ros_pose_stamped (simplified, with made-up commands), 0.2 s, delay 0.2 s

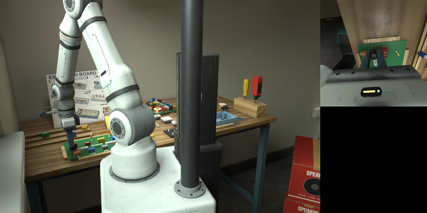R 286 -309 59, -1 1 -100, 21 -98 -1, 21. Base. Camera 142 766 544, -21 -93 -31, -97 23 -2
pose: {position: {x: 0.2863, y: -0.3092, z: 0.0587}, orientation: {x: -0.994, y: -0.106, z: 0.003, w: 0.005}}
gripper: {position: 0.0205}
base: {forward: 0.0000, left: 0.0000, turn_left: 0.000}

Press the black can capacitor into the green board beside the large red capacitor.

pose: {position: {x: 0.2889, y: -0.3100, z: 0.0543}, orientation: {x: -0.994, y: -0.106, z: 0.003, w: 0.005}}
gripper: {position: 0.0000}
base: {forward: 0.0001, left: 0.0000, turn_left: 0.000}
